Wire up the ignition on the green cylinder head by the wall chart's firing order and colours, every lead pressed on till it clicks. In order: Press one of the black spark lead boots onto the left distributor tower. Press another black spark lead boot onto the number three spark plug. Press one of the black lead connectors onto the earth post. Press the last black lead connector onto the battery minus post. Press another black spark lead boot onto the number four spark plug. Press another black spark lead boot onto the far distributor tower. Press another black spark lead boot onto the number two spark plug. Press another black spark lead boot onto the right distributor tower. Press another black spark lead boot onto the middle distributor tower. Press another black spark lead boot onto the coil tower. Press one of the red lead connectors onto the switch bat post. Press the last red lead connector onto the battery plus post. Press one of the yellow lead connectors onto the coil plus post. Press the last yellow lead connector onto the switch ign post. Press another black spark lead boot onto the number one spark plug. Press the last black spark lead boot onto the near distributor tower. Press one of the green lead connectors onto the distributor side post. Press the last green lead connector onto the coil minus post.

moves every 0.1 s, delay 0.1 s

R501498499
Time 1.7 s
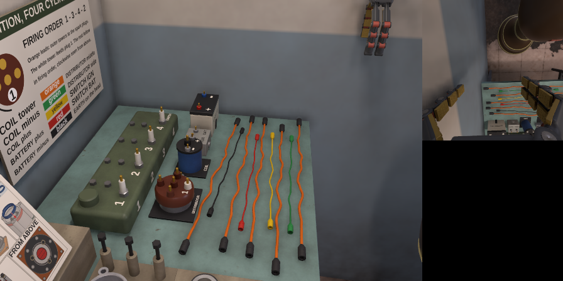C534 R607593503500600500483500401132e651466428

B500499503
B501497511
B501493522
B502489533
B502486544
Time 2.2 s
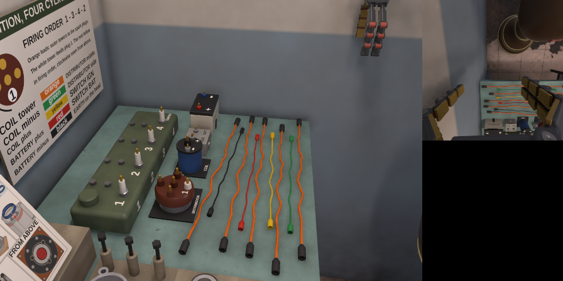C534 R602593502500600500488500401132e650466429

B503484553
B504481562
B505478569
B505477574
B505476578
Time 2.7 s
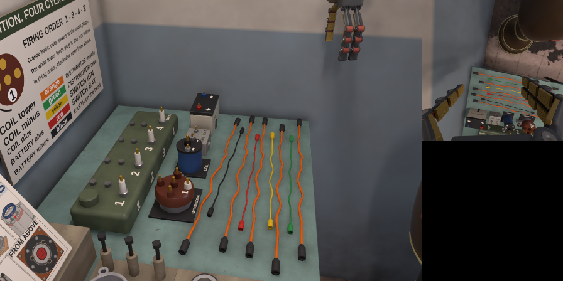C534 R581593494501600500510500400132e644466433

B505475581
B505475582
B506475580
B506476577
B505477573
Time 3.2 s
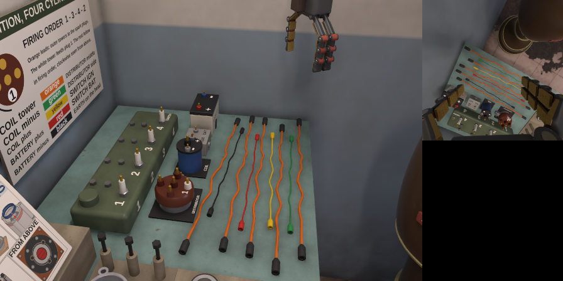C534 R553593474501600500541500409132e632466436

B504479568
B503481561
B503484552
B503487542
B502490531
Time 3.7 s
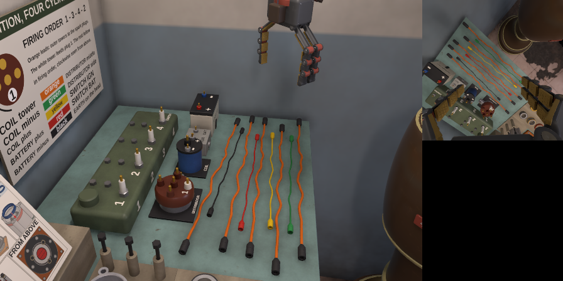C534 R541593457501600500558500418132e626466435

B501493520
B500497509
hold
hold
hold
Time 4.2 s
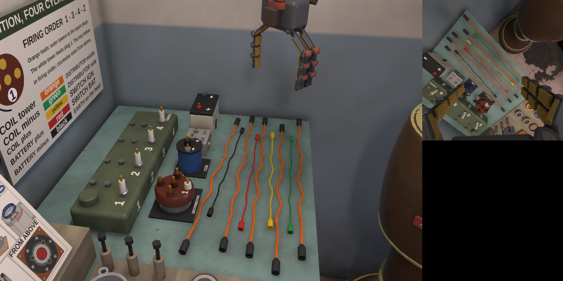C534 R538593453501600500562500421132e623466435

hold
R498502497500500500460
R495506492500500500460
R489513485500500500460
R483520479500499501500
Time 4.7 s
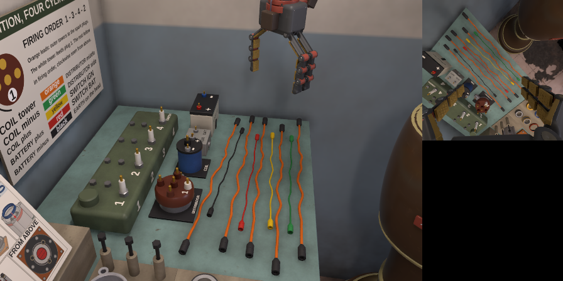C534 R536595451501600500562499421132e622466435

R476527472499496501500
R471532467499494502460
R468535464498491502460
R468535463498489503460
R468535464497487504460
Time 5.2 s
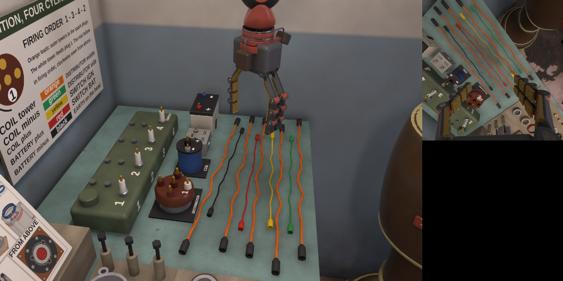C534 R521612435500600499569499428100e604474432

R468535464497485504460
R468535463497485503460
R468535462497485503460
R468535463496485503460
R468534464496485503467
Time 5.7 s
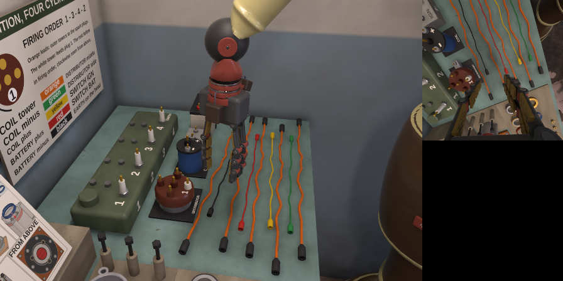C534 R503632415498600494586499449054e584489425

R470532465497486503500
R473529468497487503500
R478524473497489502500
R482518479497492502500
R488514485498495502500
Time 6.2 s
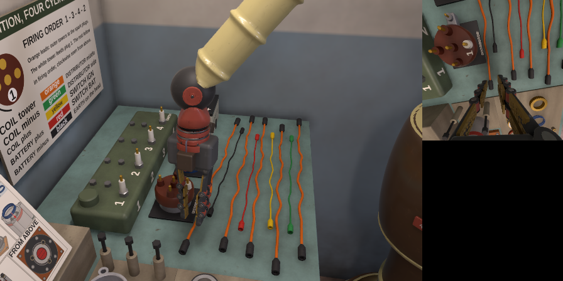C534 R488648399498599489595499469026e569506418

R493511490499497502500
R497507495
R499505498
R500502500
R501500500
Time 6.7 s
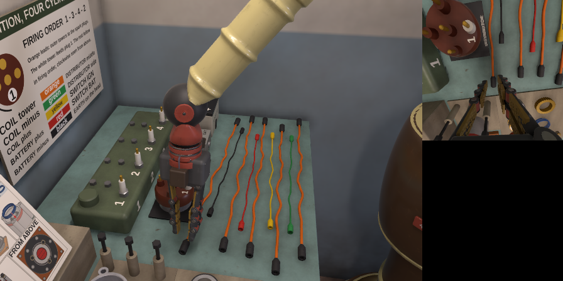C534 R485654395497599488596500473026e565513415

hold
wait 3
R502497500
R502496500
hold
hold
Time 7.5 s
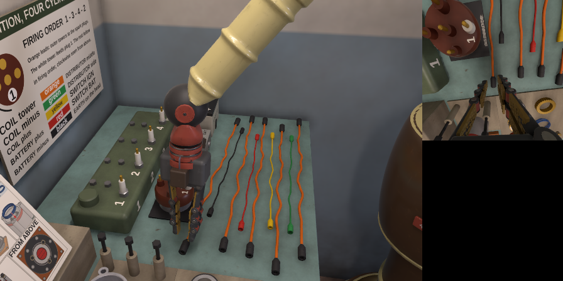C534 R485654395496599487596500473026e565513415

hold
R502505499500499500500
R503512498
R503516497500499499500
R501515497
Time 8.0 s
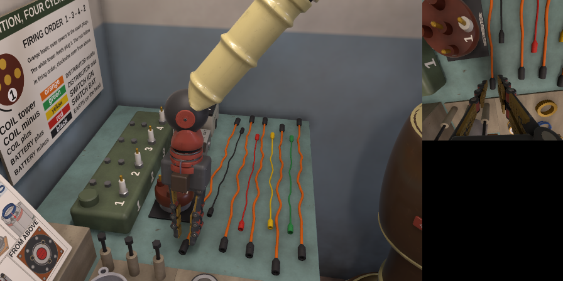C534 R486658395497599487597499474026e563516415

R501511498
R502507499
hold
R501499500
R501499500500500501484
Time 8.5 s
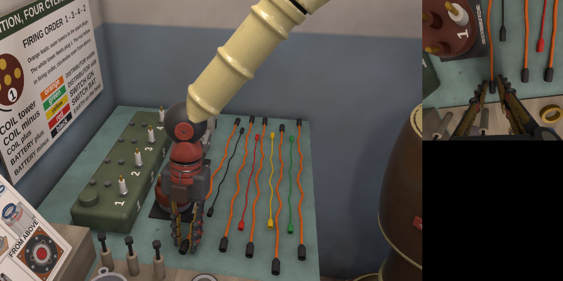C534 R486662394498599487597499474026e562519414

hold
hold
hold
R501499500500500500500
hold
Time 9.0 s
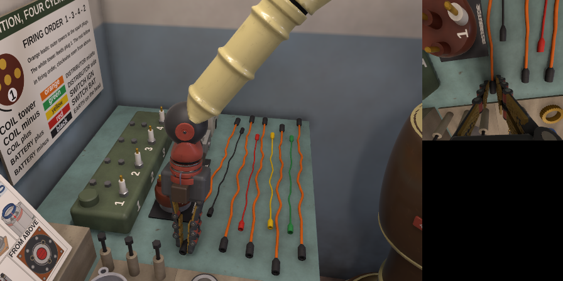C534 R485662394497599487597500474017e562519414

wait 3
R501498500
hold
hold
R501493500
R502488500
R503486503505497499500
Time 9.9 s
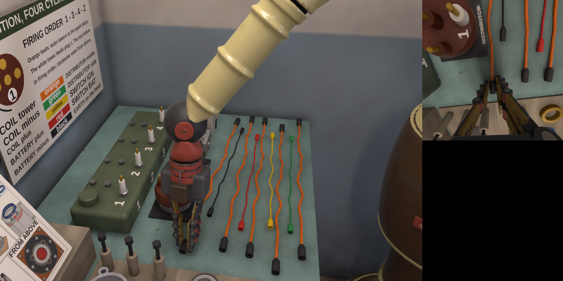C534 R485661394497599487597499474016e562518414

R504489506510493498500
R504492509516489497500
R504492513521487497500
R503490515525485498500
R502487516527484499500
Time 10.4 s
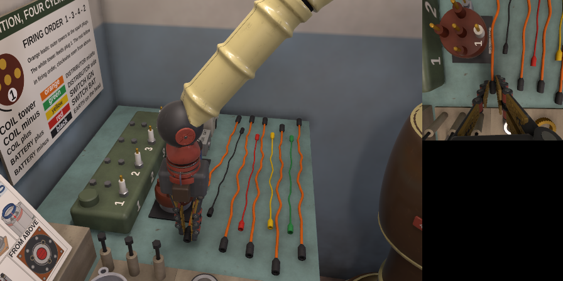C534 R487657399502599512600500491016e563517409

R501485516527483501500
R500483516527484503500
R499481516528484504500
R498481515528484506500
R498481513528484507500
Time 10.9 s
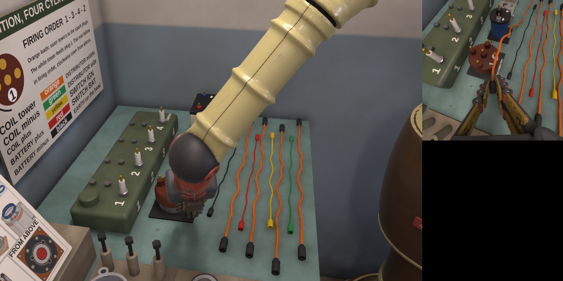C534 R486649408489583555598499520016e566518397

R497479512527485509500
R496478511526485510500
R495479510526485511500
R493481507525485512500
R492484505523486513500
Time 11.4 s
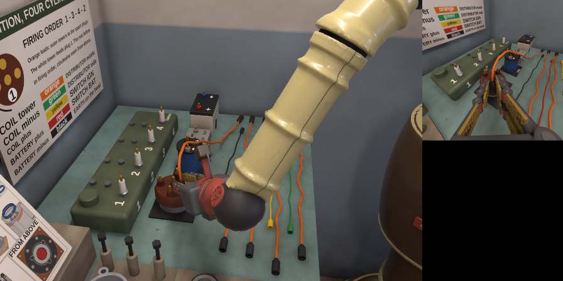C534 R483638414457543579587499549016e570524387

R492488504519488512500
R493491503515490510500
R494495503510493508500
R495500504507495506500
R496502504
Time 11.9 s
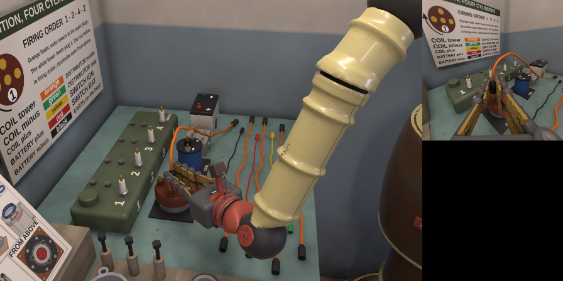C534 R479635416440516578579499561016e569532385

R498503504
hold
R501500501
hold
hold
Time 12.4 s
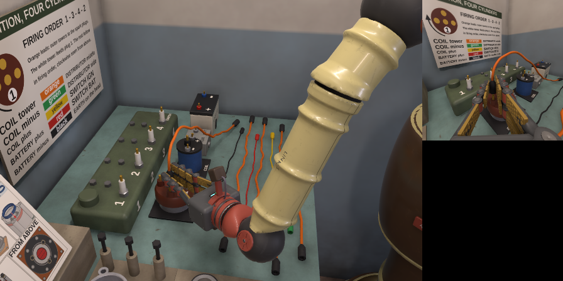C534 R478637417439514578578499562016e568535386

hold
hold
hold
hold
hold
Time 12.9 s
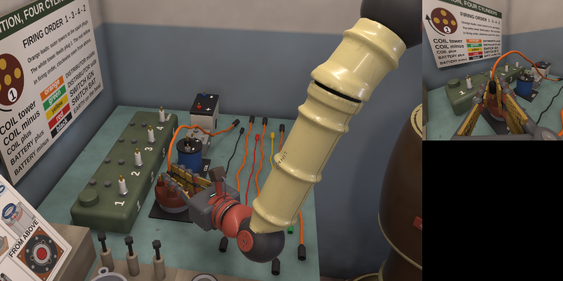C534 R478637417439514578578499562016e568535386

hold
hold
R500500502501500500500
R499502503502500500500
R500504502
R501504501
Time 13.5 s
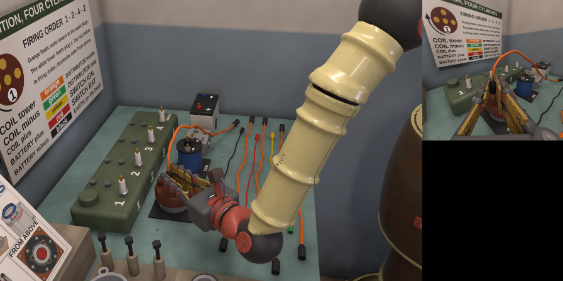C534 R477638417439513578579498562016e567537386

R502503500
R501503500
R501504500
R502504500
R502505501
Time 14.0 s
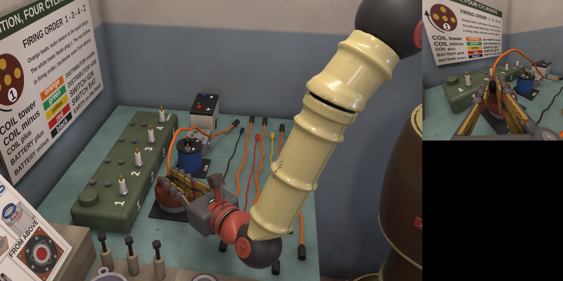C534 R477640417439512578579498562016e566539386

R502508501499500499500
R503510501
R504509501498500498500
R504509501
R503506501
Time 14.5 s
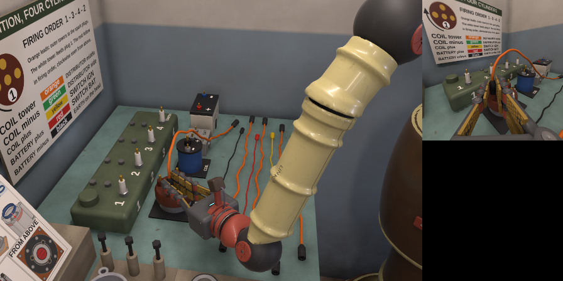C534 R477643417439513578578499562016e566542386

R502502501500500499500
R501499500
R501497500500500500500
R500496500
R500495500501500501500
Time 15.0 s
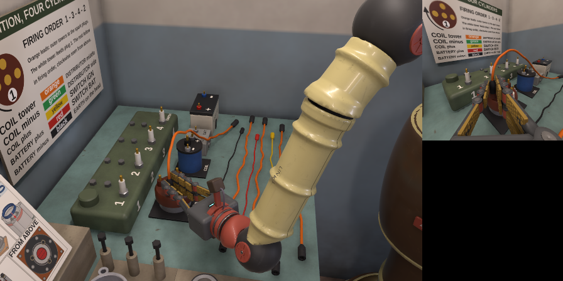C534 R477643417439513578579498562016e566542386

hold
hold
R501497500500499500500
R501499500499500500510
R501499500499500500506
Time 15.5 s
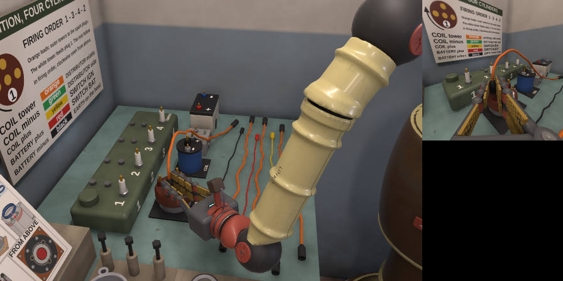C534 R477643417439513578578497562016e566542386

hold
hold
hold
hold
hold
hold
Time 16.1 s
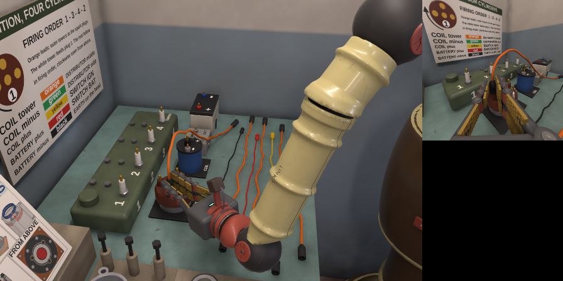C534 R477643417439513578578498562020e566542386

R502498500
R505496497
R509495492
R514494490499502499500
R518494492496506498500
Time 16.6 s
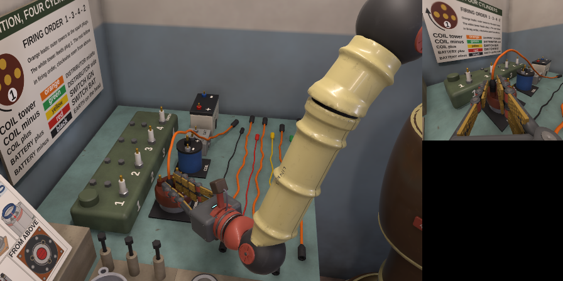C534 R480642415439514578579498561022e567540384

R524496502491513495500
R529500513485521491500
R532503523479529490500
R533505528475535491504
R531506531474538494500
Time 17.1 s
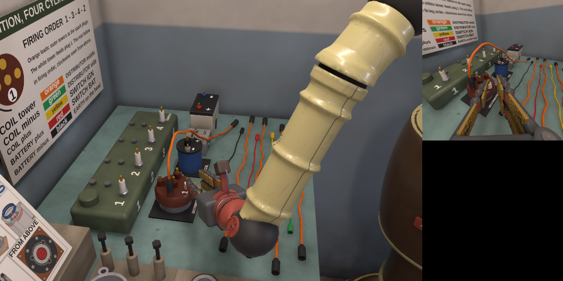C534 R494643420471540587595499532022e569530385

R527505532474540497500
R523505532475541501500
R520504532478541504500
R518503532481541507500
R516502532483542509500
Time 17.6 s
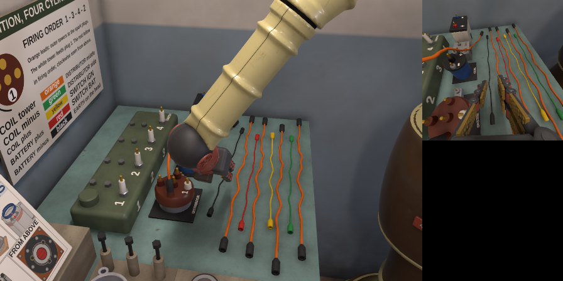C534 R506647436526574562593500462026e563521406

R513501532485543511500
R511500533488544512500
R510500534491545513500
R508500534493545513500
R508500535496545513500
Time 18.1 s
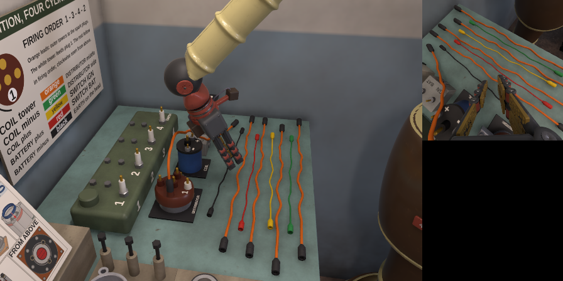C534 R512648453538591516538500407026e563515433

R507499536498545513500
R505498537501546513500
R505498538503546512500
R505499539505546511500
R503499540506546510500
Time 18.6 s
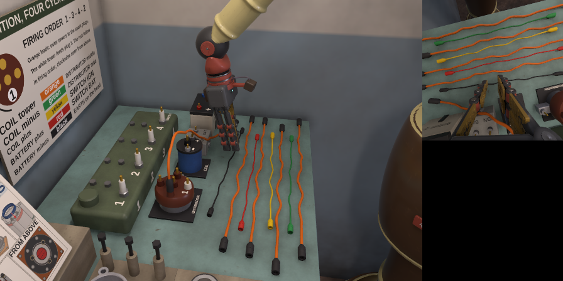C534 R514649473518598492456500410026e573508454

R503499542507546508500
R503499544508546506500
R503499545509546504500
R503499545509546503500
R502500544509545502500
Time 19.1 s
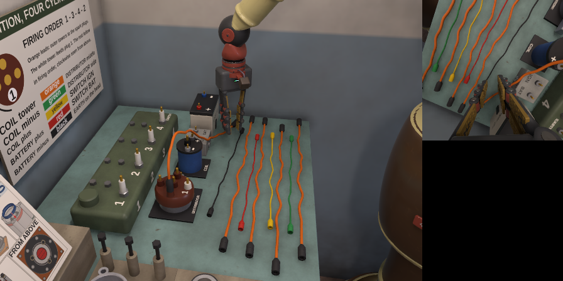C534 R516649496501600498403500475026e581504464

R503501542509542500500
R502501536508535499500
R502501530506528499500
R502502522504521499500
R503504516503515499500
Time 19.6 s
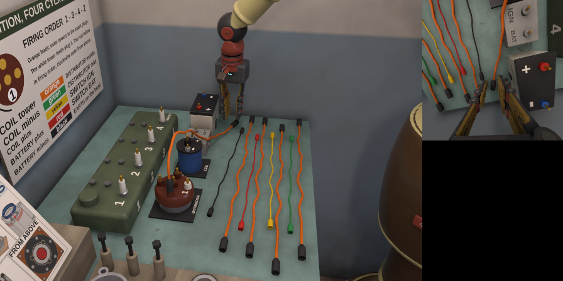C534 R516651515504599509408500540026e580508470

R502505508502507499500
R502505503
R501503500501500500500
hold
hold
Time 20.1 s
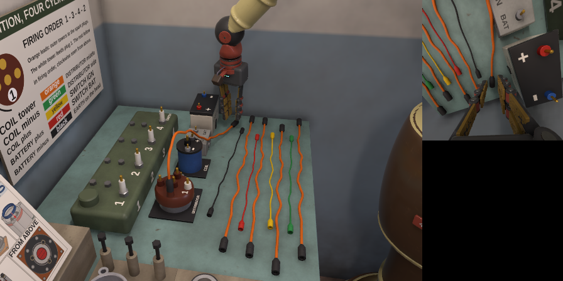C534 R517654518506599511413500549026e579512473

hold
R503505499
R503513499500501500500
R503517500
R502515502
R502511502
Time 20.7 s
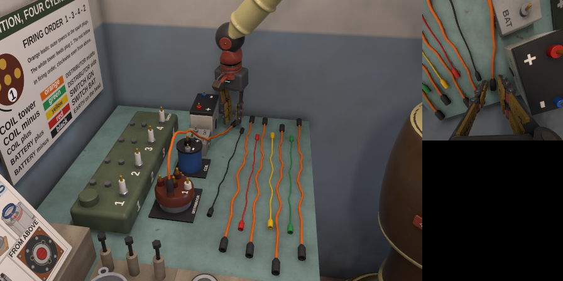C534 R517659518507599511413500549026e577515473

R503507501
R502502500
hold
hold
R502501500500500500484
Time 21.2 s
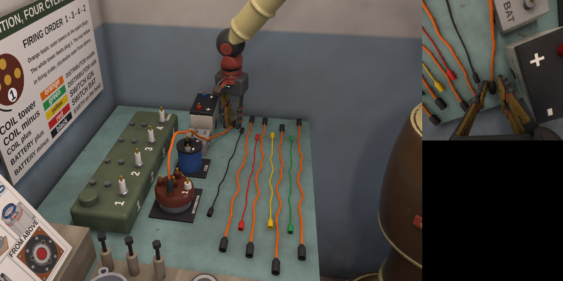C534 R517662519506599511413500549026e576518474

hold
hold
hold
hold
hold
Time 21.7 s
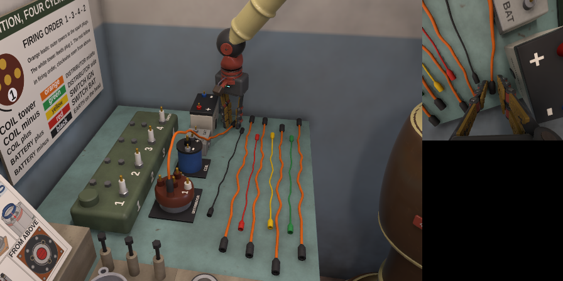C534 R517662519505599511413499549024e577517474

hold
hold
hold
hold
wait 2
R503495498
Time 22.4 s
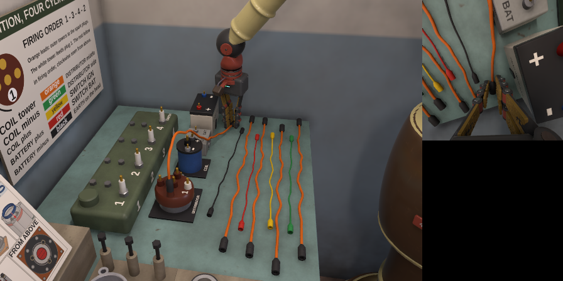C534 R517662519505599511413499549016e577517474

R503490497499500500500
R499486490496503503500
R498487481491506505500
R495488471486509509500
R491487463482511512500
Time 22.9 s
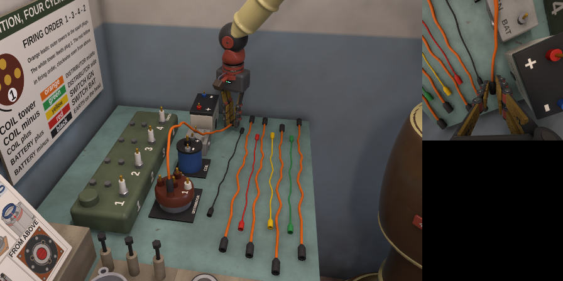C534 R516658511499600500417499556016e580512474

R487484460480513515500
R482481461479515517500
R476478465479515519500
R470477469481515520500
R466476474482515521500
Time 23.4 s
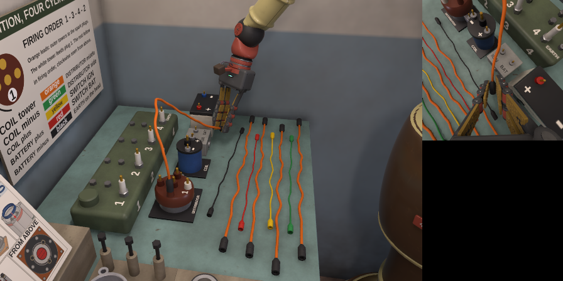C534 R507650494470592473432500574016e586508474

R463475478484515522500
R461475481485515523500
R460475483486516523500
R459476484488516524500
R459476485490515525500
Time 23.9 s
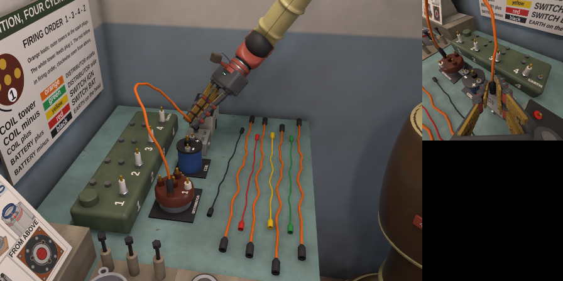C534 R486638483431564466455500590016e590512471

R462477485491515526500
R466478487493515525500
R472481489495514521500
R477484491496511518500
R483490493497508513500
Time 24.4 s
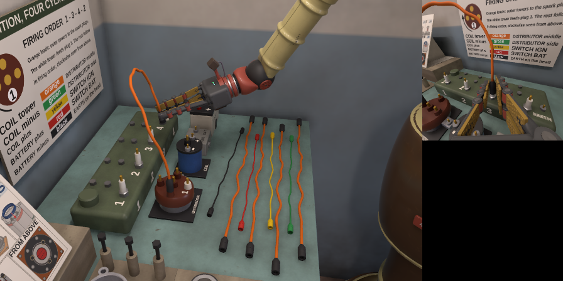C534 R467629476406527480479499598016e588523463

R487495495498506509500
R492499497499503505500
R496501499
R499502500
hold
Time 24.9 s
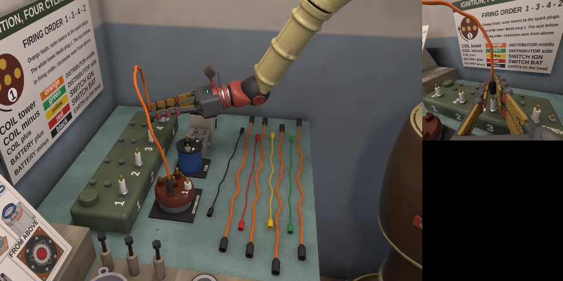C534 R461628474402516486486499599016e584530460

hold
R501497499
hold
hold
hold
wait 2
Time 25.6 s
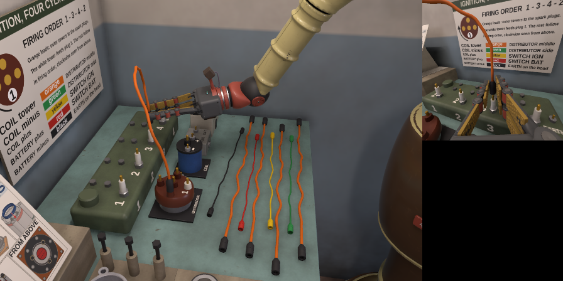C534 R461629474402516486486499599016e584531460

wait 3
R501502500
R500506499501501500500
R500507499
R501505499
R503504500
R503504500
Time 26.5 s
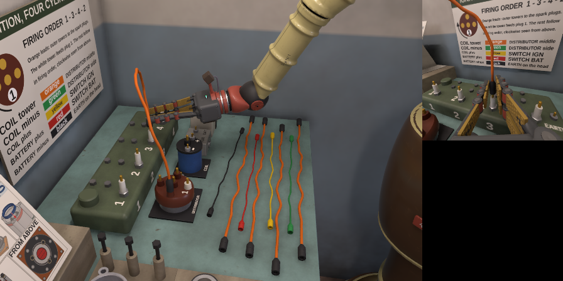C534 R461632474402516487487498599016e583533460

R502506500500500499500
R503508500
R503510499500500498500
R504510499
R504509499500500497500
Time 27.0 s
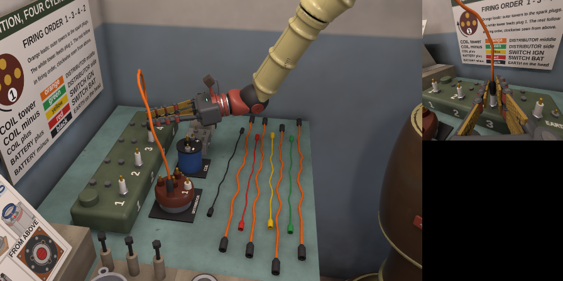C534 R461634474402516487486498599016e582535460

Re501506499
R503504500500500498500
R502499500500500500500
R501497500500500501500
R501496500
